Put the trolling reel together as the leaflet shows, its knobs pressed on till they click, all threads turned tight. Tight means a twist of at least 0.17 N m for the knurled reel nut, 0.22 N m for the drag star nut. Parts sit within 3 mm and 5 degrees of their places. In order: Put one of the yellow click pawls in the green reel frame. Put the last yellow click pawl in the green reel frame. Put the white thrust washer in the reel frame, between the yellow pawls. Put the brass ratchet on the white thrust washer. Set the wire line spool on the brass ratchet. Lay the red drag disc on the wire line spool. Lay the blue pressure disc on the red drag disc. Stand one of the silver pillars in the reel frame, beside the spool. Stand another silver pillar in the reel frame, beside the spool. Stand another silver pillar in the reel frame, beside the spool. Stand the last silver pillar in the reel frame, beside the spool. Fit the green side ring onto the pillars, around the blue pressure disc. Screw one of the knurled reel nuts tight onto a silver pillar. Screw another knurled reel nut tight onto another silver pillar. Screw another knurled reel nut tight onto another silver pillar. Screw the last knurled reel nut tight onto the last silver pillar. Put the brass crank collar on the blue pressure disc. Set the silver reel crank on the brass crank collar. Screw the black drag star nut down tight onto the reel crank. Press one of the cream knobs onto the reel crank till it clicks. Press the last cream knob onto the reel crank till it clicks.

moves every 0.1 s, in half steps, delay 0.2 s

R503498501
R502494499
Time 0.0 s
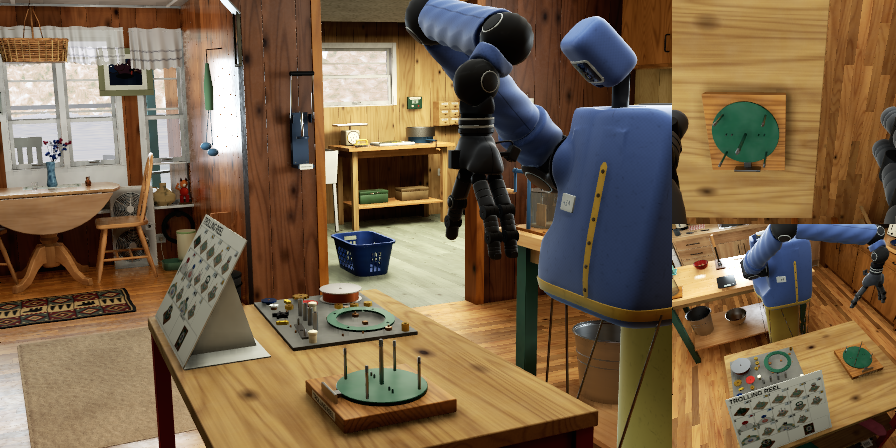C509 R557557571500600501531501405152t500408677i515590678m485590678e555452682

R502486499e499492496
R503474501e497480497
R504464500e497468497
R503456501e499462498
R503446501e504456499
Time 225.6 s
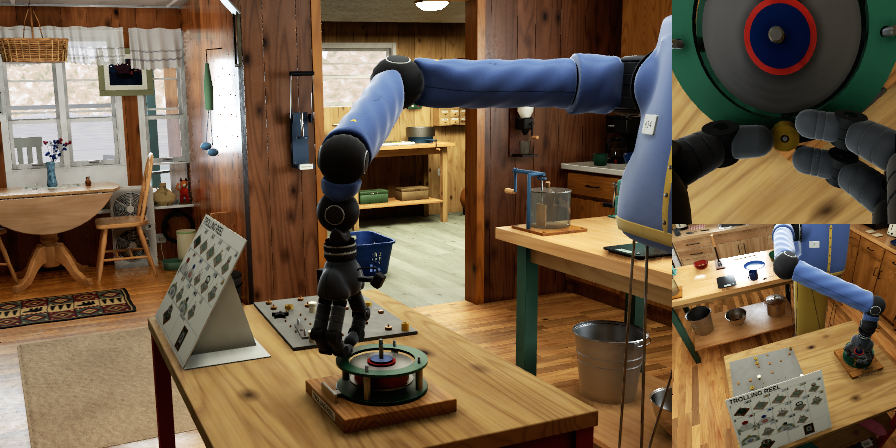C509 R500612589502600504460505408016t500480658i515518659m485518659e535482678

Ri500495500m500495500
Ri500499500m500495500
Rm500495500
Rm500495500
Rt500502499i500499499m500498499
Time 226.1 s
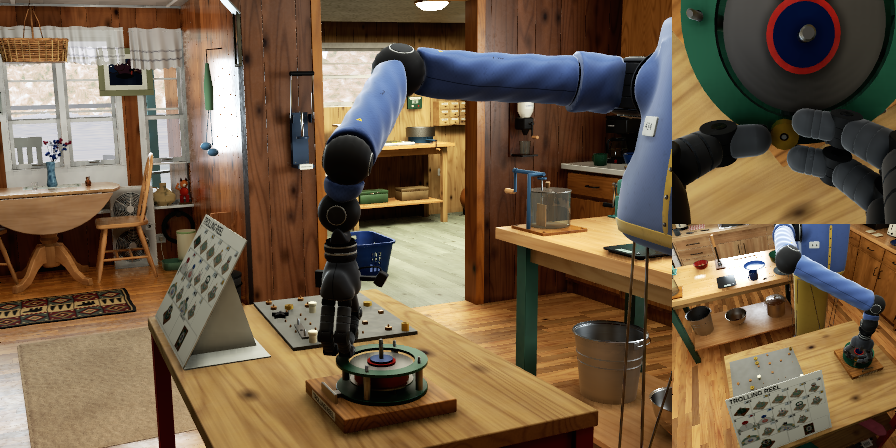C509 R499612589501600504471504405012t500479659i515515661m485512660e536480677

Rt500507497i500494497m500496497
Rt500512494i500490495m500492495
Rt500514493i500488494m500489494
R502498499500516500500i500487493m500489493
R502498499500540500500t500514493i500486493m500488493
R502500499500566500500e496534508
R504500500500584500500
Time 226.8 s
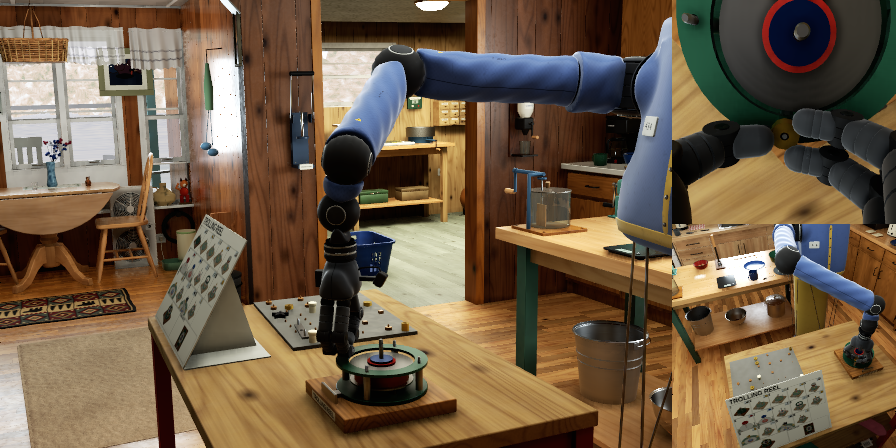C509 R499612589502600504458504409010t500481658i515515661m485511660e535482679

R504500500499594498500e497540516
R504500500499598498500
R506500500502600499500
R506500500502598499500
R506500500499574498500
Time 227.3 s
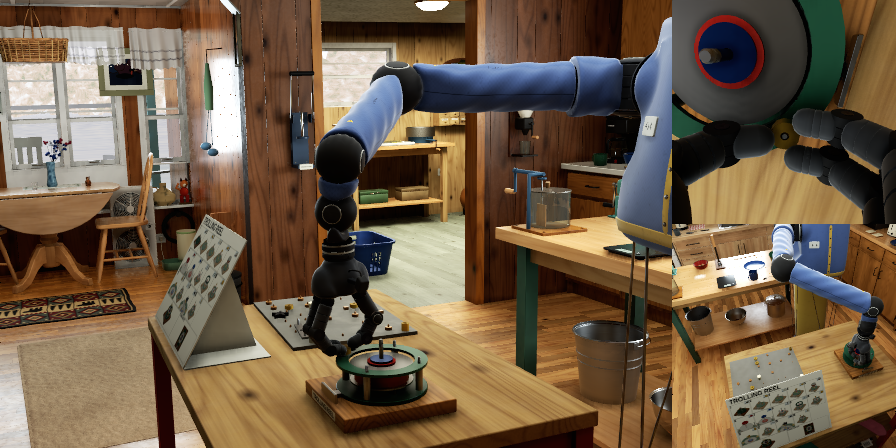C509 R500612589504600501404504471009t500481658i515515661m485511661e534492684

R506500500499538498500
R504500500502514499500
hold
Re501478491
Re500478489
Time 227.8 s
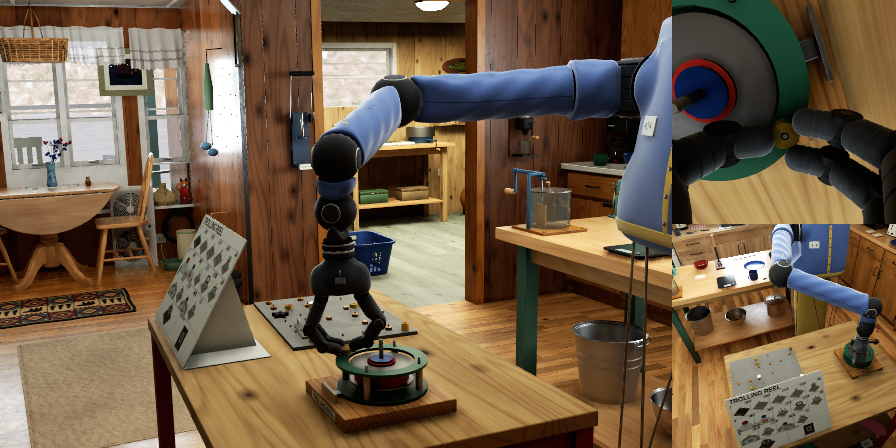C509 R500612589504600500400504506009t500482658i515515661m485512661e534496686

hold
R504500500
Rt500511494i500487493
Rt500505498i500494497m500494497
Rt500499500i500501500m500501500
R504500500500500500500t500498500i500502500m500502500
Rt500497500i500503500m500503500
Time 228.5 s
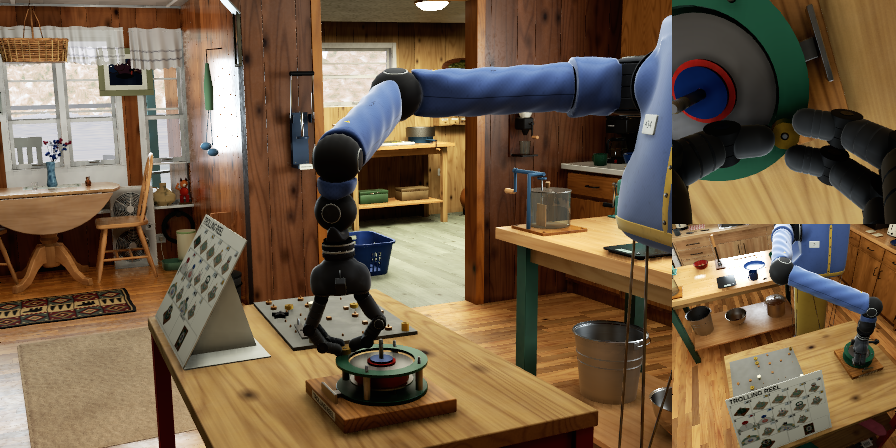C509 R500612589504600500400504506010t500481658i515515661m485512661e534493685

Rt500495500i500504500m500504500
Rt500495500i500505499m500508499
Rt500499500
Ri500501499
Rm500501500
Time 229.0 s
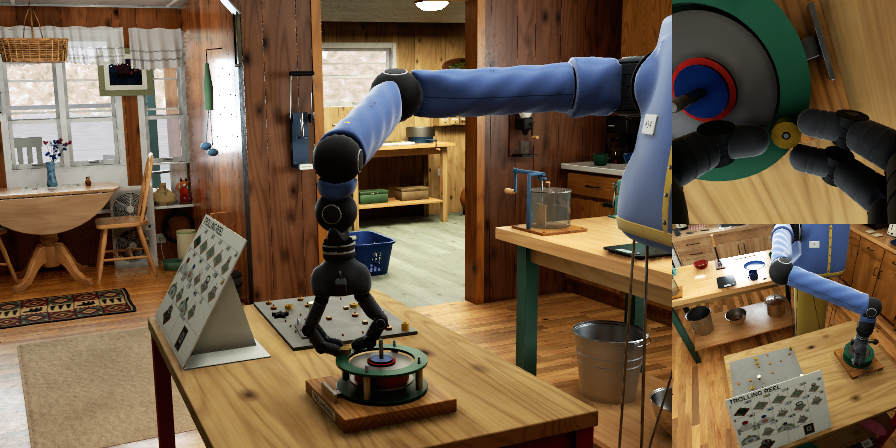C509 R500612589504600500400504506021t500476658i515521661m485518660e534493686

Rt500501500
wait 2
R503496497500458500500
R502494495500418500500t500502499i500498499m500498499e501470474
R502492493501398502500t500501500i500499500m500499500
R502494495501396502500t500503499i500497499m500497499
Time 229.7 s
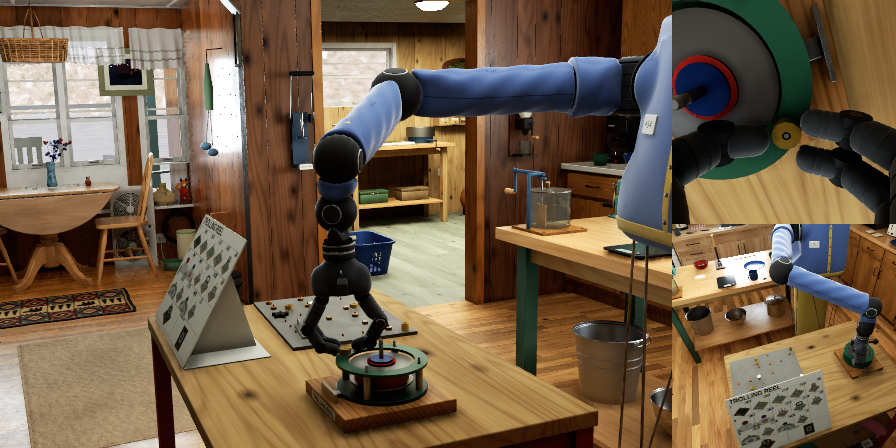C509 R500612589504600501401504485020t500478658i515521660m485520660e535490683

R503496497500394500500t500505498i500496498m500496498e504462471
R501500502500396500500t500501500i500499500m500499500
R498500501500416500500
R497502499500440500500t500501500i500499500m500500501e504482482
R499500498500468500500m500499500
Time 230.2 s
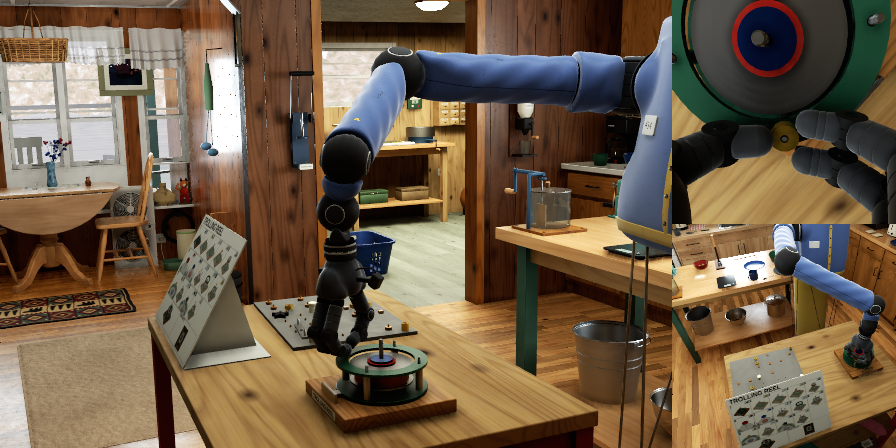C509 R500612589502600504454505411014t500481657i515518659m485517659e536480677

hold
Rt500502500i500499500m500498500
Ri500499500
Ri500499500
Rt500502500i500499500
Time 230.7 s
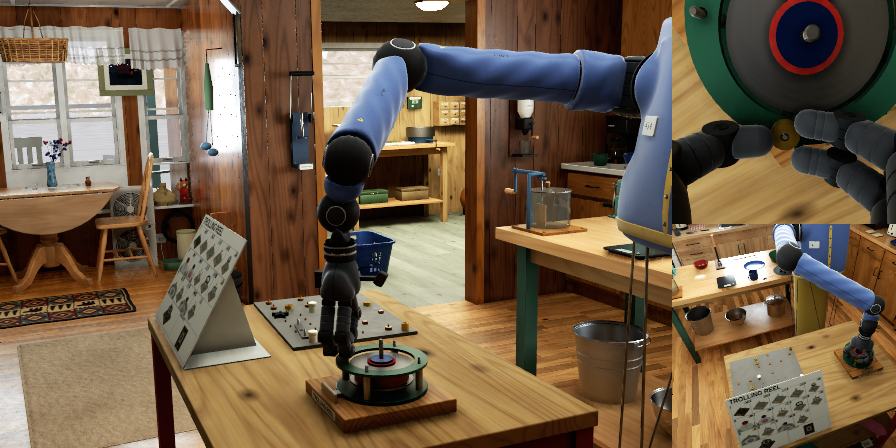C509 R499612589501600504472505404012t500481658i515516659m485515659e536478676

Ri500499500m500499499
Rt500503499i500499500
hold
R501500497500502500500m500499500
R501500497500520500500
R501498497500544500500
R502498499500570500500e496532512
R504500499500590500500i500498499
R502500499500598500500
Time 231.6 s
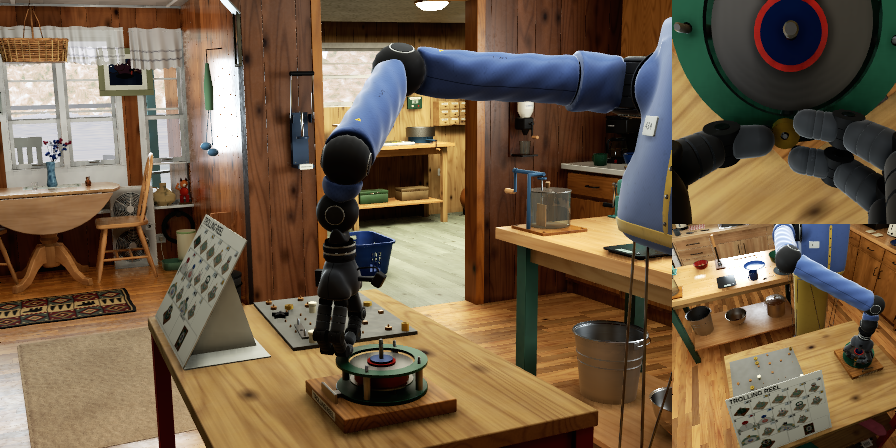C509 R500612589503600504446504416011t500482658i515516659m485514659e535481678

R502502499500600500500i500499500e497546520
R501500502502602499500
R501500504502598499500
R501500504500568500500i500504501m500495498
R501500504500534500500e498514505
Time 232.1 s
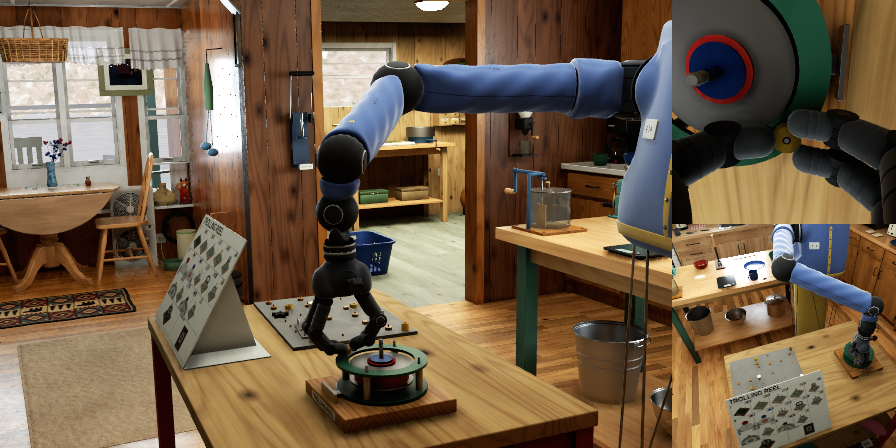C509 R500612588504600501401504488011t500482657i515513659m485518660e535492684

hold
R501502504500504500500
Rt500503500i500501501m500495498
Ri500500501
Rt500504499m500494497
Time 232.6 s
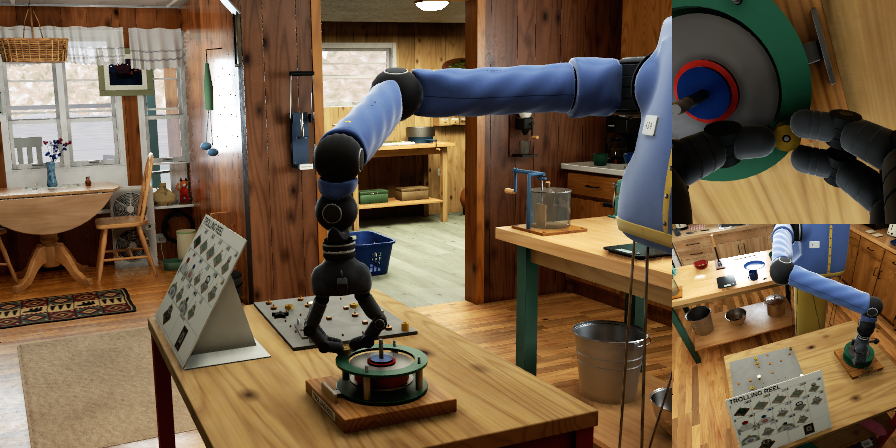C509 R500612588504600500400504503010t500482657i515514658m485516660e534493685

R501502504i500499500
Rm500495497
Rt500501499m500498499
Rt500499500i500501500m500501500
Rt500498500i500502500m500502500
Rt500496500i500504500m500504500
hold
Rt500498500i500505501
Ri500504502
Ri500504502
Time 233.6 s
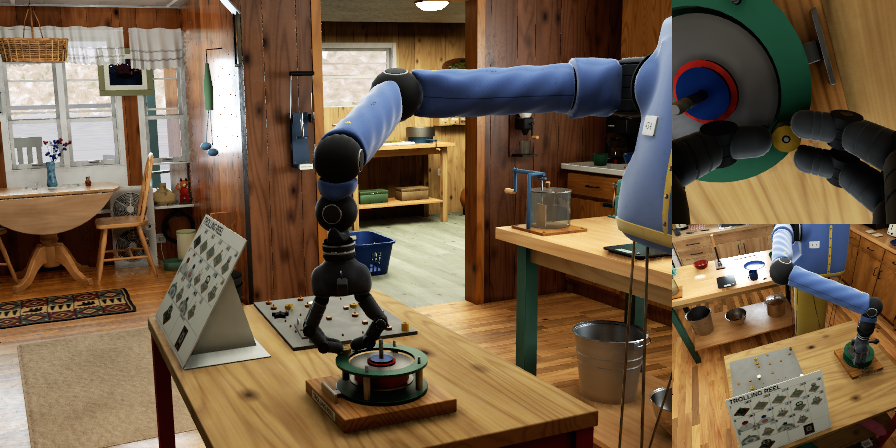C509 R500612588504600500400504503017t500478657i515515657m485520660e534493685

Ri500504502
Ri500504502
Ri500504502
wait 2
Rt500500501
R503496497500480500500t500501501i500499500m500499500
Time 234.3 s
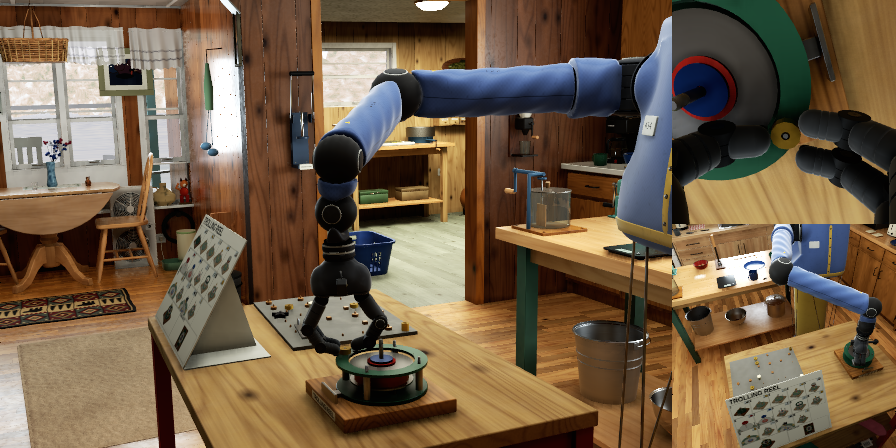C509 R500612589504600500400504503019t500478657i515520660m485520660e534493686

R502492495500440500500t500503499i500498499m500498499
R502492495500410500500t500501500i500499500m500499500e502466471
R502494495501398502500t500502499i500499499m500498499e504458464
R504496499501396502500t500503499i500498499m500497499
R502496499500396500500t500500501i500500501m500500501e504464471
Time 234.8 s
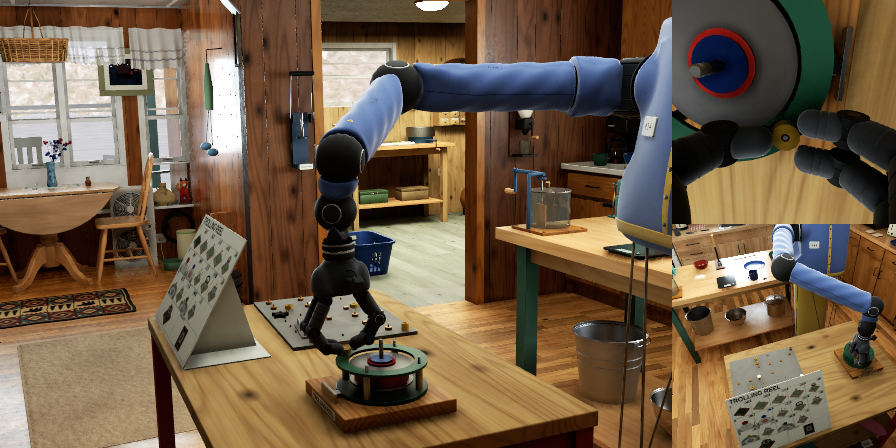C509 R500612588504600502414504449016t500480658i515519659m485519660e535486681

R500500500500406500500t500501500i500499500m500499500
R497502499501428502500t500499501i500501501m500501501
R499504498500454500500t500499501i500496501m500495501
R499500498500480500500
Ri500495500m500495500
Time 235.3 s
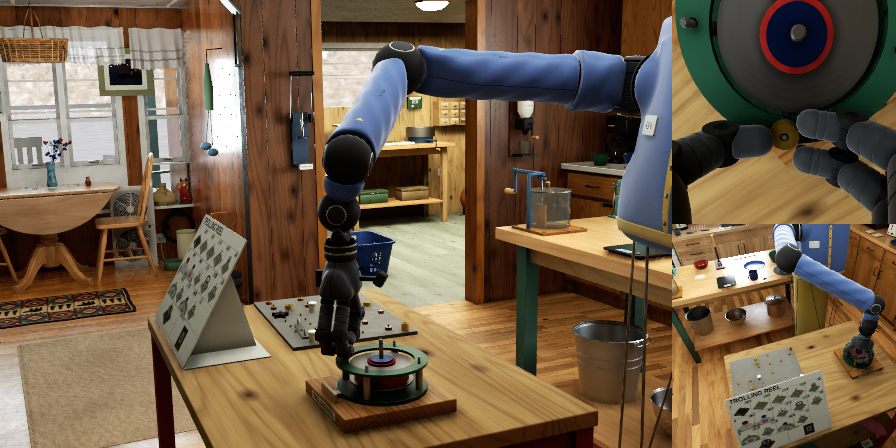C509 R500612589501600504471505405015t500480658i515518660m485517660e536479677

Ri500494499m500494499
Ri500499500m500494500
R502500499500500500500m500495500
Rt500503499i500497499m500499499e500500496
Rt500509496i500493496m500496496
Rt500513493i500489494m500492494
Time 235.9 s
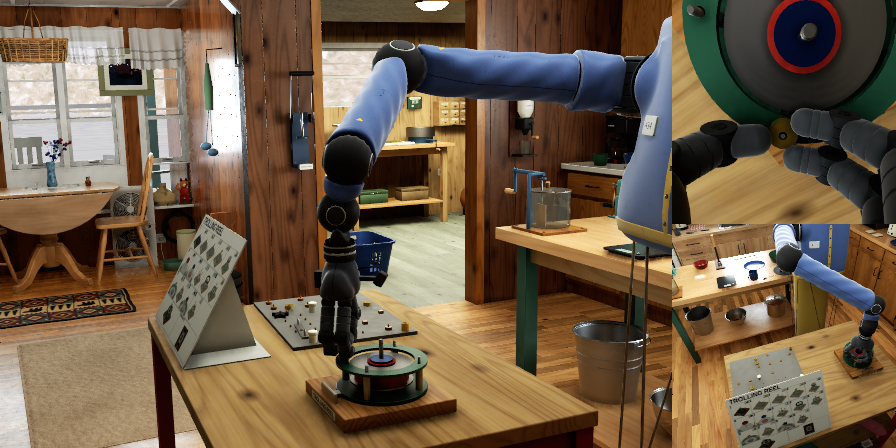C509 R499612588501600504473504404010t500479659i515514661m485510661e536478676

Rt500514493i500488493m500490494
R502498499500510500500t500514493i500486493
R502498499500532500500
R504500500500558500500
R504500500500580500500i500486492e496538512
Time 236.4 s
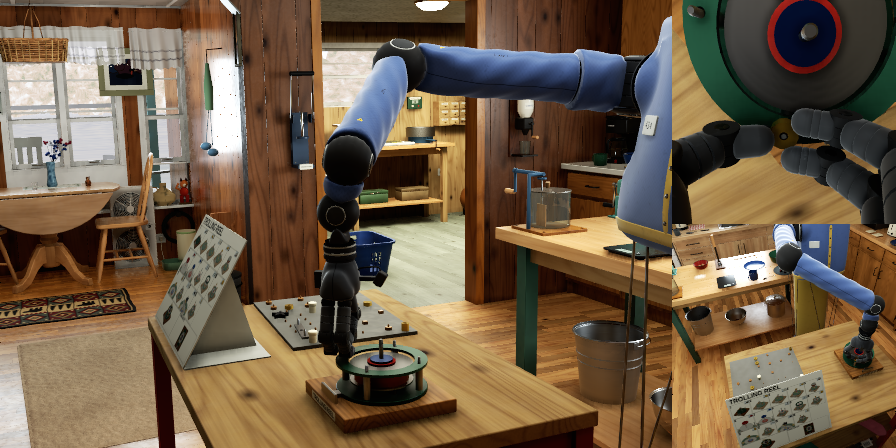C509 R499612589502600504468504405008t500481658i515515661m485509659e536479677

R504500500502594499500
R504500500502600499500
R506500500500602500500e496546518
R506500500500602500500
R506500500502584499500
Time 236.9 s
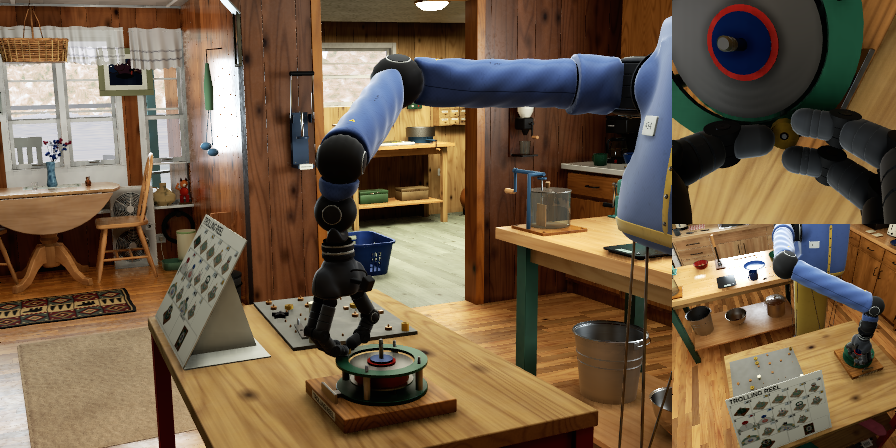C509 R500612589504600502411504454008t500482658i515514661m485510659e535489683

R504502500502550499500
R504502500500522500500
hold
hold
R504502500503504501500
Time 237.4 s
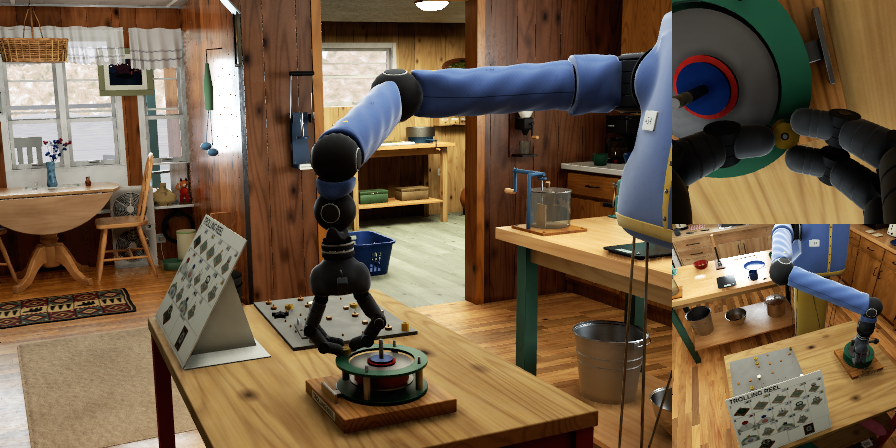C509 R500612589504600499400504501009t500482658i515514662m485512660e534494686

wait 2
Rt500507496i500492495m500493497
Rt500501500i500499500m500499500
Rt500499500i500501500m500501500
R504502500502504499500t500497500i500503500m500503500
Rt500495500i500505500m500504500
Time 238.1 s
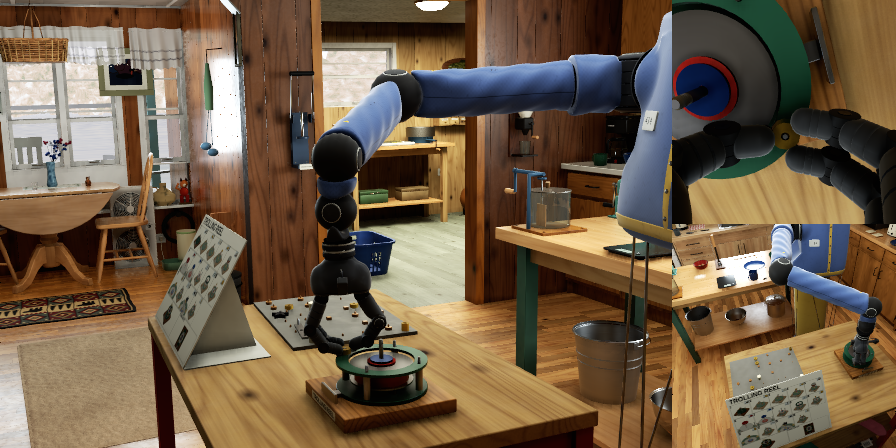C509 R500612588504600499400504502009t500482658i515514662m485513660e534494686

Rt500494501i500509500m500508501
Rt500498500i500509499m500509501
Rt500501500m500509502
Ri500503499m500505501
Ri500499499m500500501
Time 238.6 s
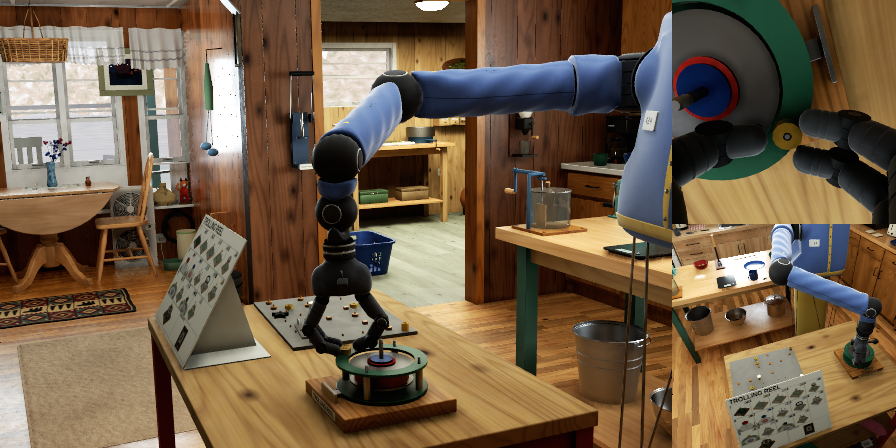C509 R500612589504600500400504503023t500477658i515523660m485521660e535494686

Ri500497500m500498500
hold
hold
R504474511500496500500
R506456532500488500500t500499500e499438526
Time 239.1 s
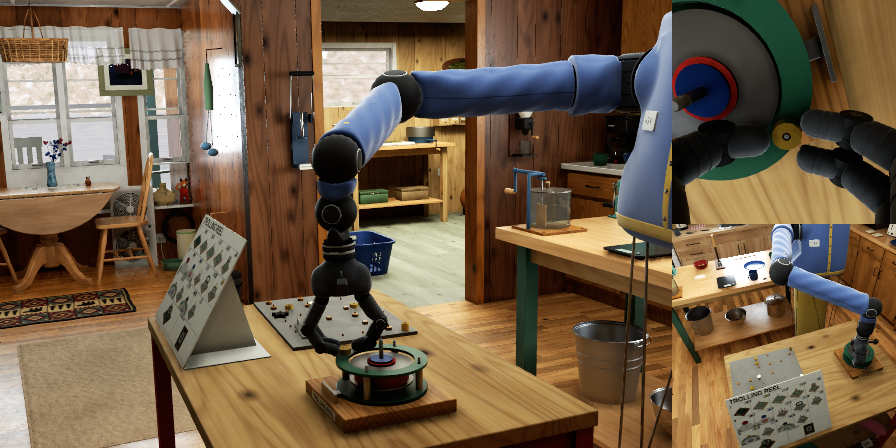C509 R500612589504600500400504503020t500478658i515521660m485521660e535494686

R509468571499472503500t500501499i500498499m500498499e501432561
R513494608499458503500t500501500i500499500m500499500e504460592
R516510630500450500500i500498499m500498499
R513508632500450500500t500503499i500497499m500497499
R516514629500450500500t500501500i500499500m500499500e518490606
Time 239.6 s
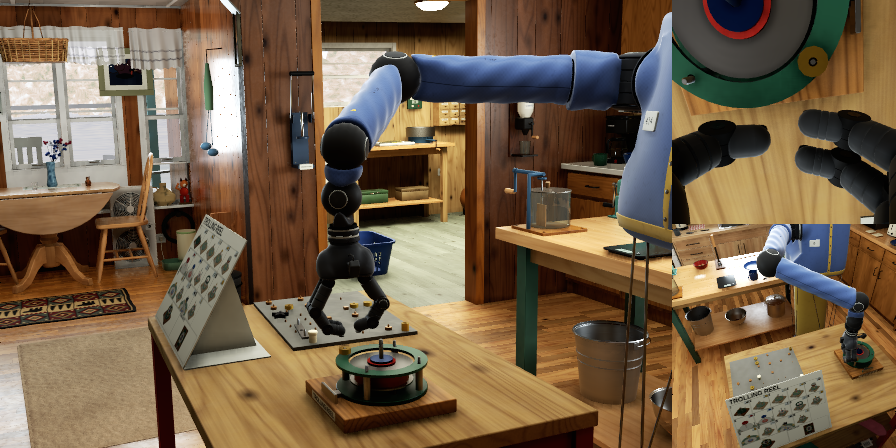C509 R503608610503600500403503475018t500479658i515519660m485520660e536482705

R516510629500450500500i500501501m500500501e523480602
R516508629500450500500t500499501i500501501m500501501
R516506629501450502500
R516510630503450501500e535490600
R514510629502450499500e539484592
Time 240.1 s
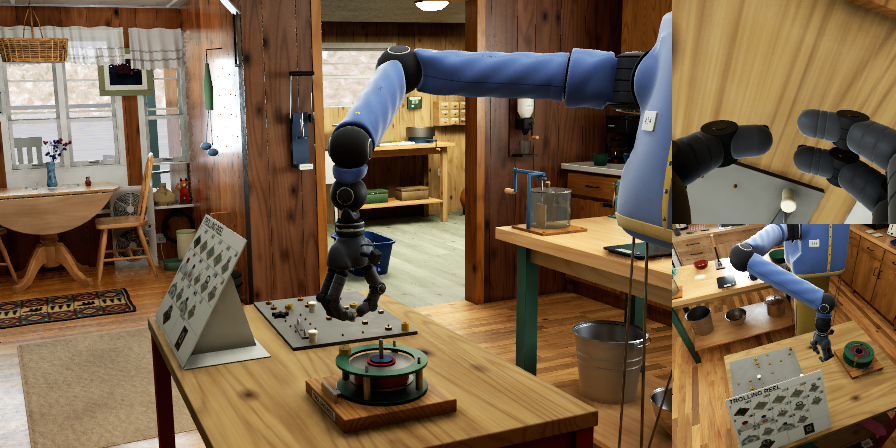C509 R506611645501600501425502434017t500480658i515519660m485519660e543477735

R513510627502450499500e543484593
R516510629503450501500e545494592
R516508629503450501500e549494591
R516512630502450499500e555492591
R516512629502450499500e558496587
